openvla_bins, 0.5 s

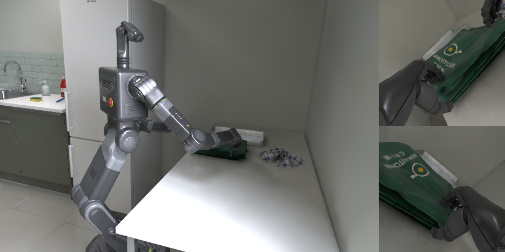R 265 148 1701, 6 80 59, 28 -58 76, 58, tips 15 10 124, 21 83 125, 4 83 125, -13 84 121, -28 85 109. L 38 118 1770, 20 83 52, -62 52 -59, 58, tips 15 -10 124, 21 -83 125, 4 -83 125, -13 -84 122, -28 -86 109. Base. Camera 1450, 4 -96 -26

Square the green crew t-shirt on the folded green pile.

125 116 113 119 132 131 154 128 128 128 128 128 128 128 128 128 128 128 128 128 128 128 125 116 113 120 130 135 153 128 128 128 128 128 128 128 128 128 128 128 128 128 128 128 128 128 128
